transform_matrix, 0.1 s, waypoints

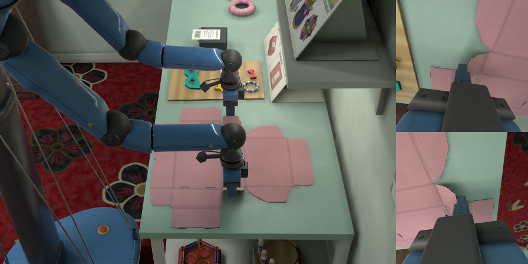R 609 -190 51, 0 -1 -100, -1 -100 1, 0. L 612 176 51, 1 1 -100, -1 -100 -1, 0. Base. Camera 580 -1298 1279, -4 75 -66, 100 3 -3
right matrix: 1.000 -0.007 -0.002 0.609 -0.007 -1.000 -0.012 -0.190 -0.002 0.012 -1.000 0.051; gripper: 0.000
left matrix: 1.000 -0.006 0.005 0.612 -0.006 -1.000 0.012 0.176 0.005 -0.012 -1.000 0.051; gripper: 0.000
base: 0.000 0.000 0.000

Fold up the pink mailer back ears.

right matrix: 1.000 -0.006 -0.003 0.609 -0.006 -0.998 -0.055 -0.168 -0.003 0.055 -0.998 0.060
left matrix: 1.000 -0.005 -0.003 0.611 -0.005 -0.998 0.059 0.155 -0.003 -0.059 -0.998 0.060
